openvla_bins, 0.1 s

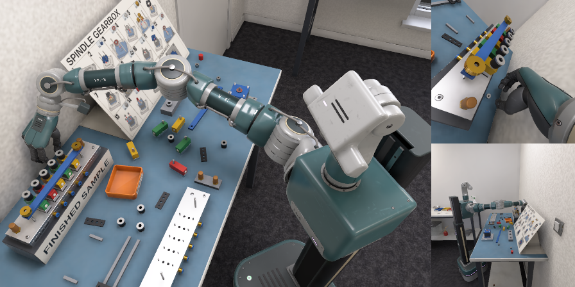R -482 30 1014, -12 57 81, -40 72 -57, 24, tips 15 27 124, 24 67 125, 6 66 125, -10 41 66, -22 39 59. Base. Camera 915, 0 -61 -79

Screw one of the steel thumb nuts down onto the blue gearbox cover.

128 130 130 128 128 128 66 128 128 128 128 128 128 128 128 128 128 128 128 128 128 128 128 128 128
